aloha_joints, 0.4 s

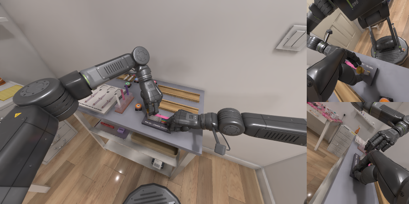R joints 109 77 -120 137 82 -14 -4, 368 -133 32, 20 37 -91, 44 80 42, 0, tips 14 43 122, 23 48 125, 6 50 125, -10 42 59, -22 41 54. L joints 100 5 -84 63 127 -100 -93, 447 -43 88, -1 0 -100, 92 40 -1, 27, tips 15 -26 125, 24 -68 126, 6 -67 125, -10 -41 61, -21 -40 55. Torso joints 210. Base. Head -8 38. Camera 141 -14 447, 70 -11 -71, -14 -99 2
[1.739, 0.086, -1.471, 1.100, 2.219, -1.750, -1.616, 0.28, 0.015, -0.026, 0.125, 0.024, -0.068, 0.126, 0.006, -0.067, 0.125, -0.010, -0.041, 0.061, -0.021, -0.040, 0.055, 1.908, 1.352, -2.087, 2.394, 1.433, -0.250, -0.064, 0.00, 0.014, 0.043, 0.122, 0.023, 0.048, 0.125, 0.006, 0.050, 0.125, -0.010, 0.042, 0.059, -0.022, 0.041, 0.054, 0.210, 0.000, 0.000, 0.000, -0.140, 0.662]

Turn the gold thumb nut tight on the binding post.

[1.774, 0.346, -1.530, 1.487, 2.137, -1.217, -0.910, 0.28, 0.015, -0.025, 0.125, 0.024, -0.068, 0.126, 0.006, -0.067, 0.125, -0.010, -0.041, 0.063, -0.021, -0.040, 0.058, 1.906, 1.350, -2.089, 2.392, 1.430, -0.247, -0.065, 0.00, 0.014, 0.042, 0.122, 0.024, 0.049, 0.125, 0.006, 0.050, 0.125, -0.010, 0.042, 0.059, -0.022, 0.041, 0.054, 0.210, 0.000, 0.000, 0.000, -0.139, 0.661]
